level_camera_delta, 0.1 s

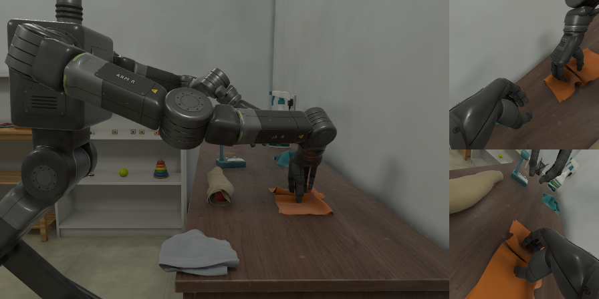R 195 291 923, 0 100 2, 0 -2 100, 49, tips 15 18 125, 21 81 126, 4 83 126, -13 78 123, -28 80 111. L 106 179 1092, 17 99 -1, -99 17 3, 18, tips 15 -30 125, 21 -64 126, 4 -63 126, -12 -63 122, -27 -66 109. Base. Camera 1108, 0 18 98, 100 -1 0

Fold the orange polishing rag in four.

R499506497500500501534t500477499i500513500m500514499r500517499l501515496 L501500500t500499500i500500500m500500500r500500500l500500500 B500500500
